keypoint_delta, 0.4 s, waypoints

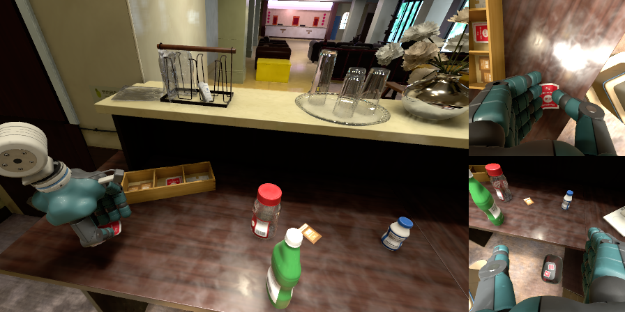R 372 367 20, 2 66 75, 100 -6 3, 156, tips 0 -96 181, 43 93 184, 14 93 184, -14 93 184, -43 93 184. L -312 454 347, 15 97 20, 31 14 -94, 19, tips 0 24 179, 43 -21 183, 14 -21 183, -14 -21 183, -43 -21 183. Camera 1317, 2 56 83, 100 -3 0

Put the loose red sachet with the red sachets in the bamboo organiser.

R500500500 L506492537541479553543470542t500499500i500501500m500501500r500501500l500501500
